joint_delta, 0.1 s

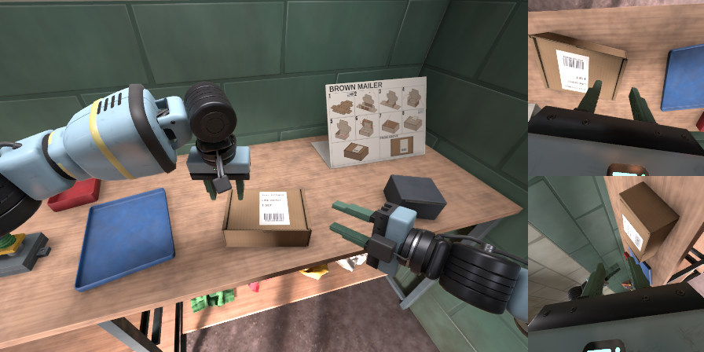R joints 59 68 -58 136 17 -21 -27, 462 -149 174, 68 69 -23, -31 -2 -95, 40. L joints 109 24 -80 94 80 -96 69, 529 84 174, 15 0 -99, 0 100 0, 50. Torso joints 452. Base. Head 0 40. Camera 172 0 526, 77 0 -64, 0 -100 0

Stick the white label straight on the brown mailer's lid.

done
